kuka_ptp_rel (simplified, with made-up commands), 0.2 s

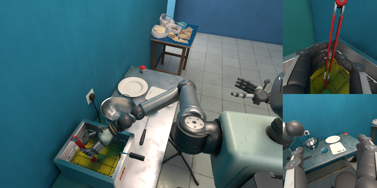R joints 14 25 5 129 -67 -1 158, 503 -59 367, 42 90 -7, 89 -43 -14, 126, tips 0 -75 145, 23 74 147, 0 74 147, -23 74 147. L joints 78 -6 115 128 5 0 27, 80 689 231, -61 74 -29, 77 64 0, 13, tips 0 17 144, 23 -12 146, 0 -13 146, -23 -15 145. Torso joints 749. Camera -294 364 1013, 71 10 -70, 16 -99 2

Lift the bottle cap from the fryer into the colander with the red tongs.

L: PTP_REL {A1 0.07, A2 0.01, A3 -0.09, A4 0.10, A5 0.04, A6 -0.06, A7 -0.12}
L: GRIP(0.5)
L: SET_thumb({thumb_x 0.0, thumb_y 2.4, thumb_z 0.2})
L: SET_index({index_x 0.0, index_y -2.7, index_z 0.4})
L: SET_middle({middle_x 0.0, middle_y -2.8, middle_z 0.2})
L: SET_ring({ring_x 0.0, ring_y -3.5, ring_z 0.7})
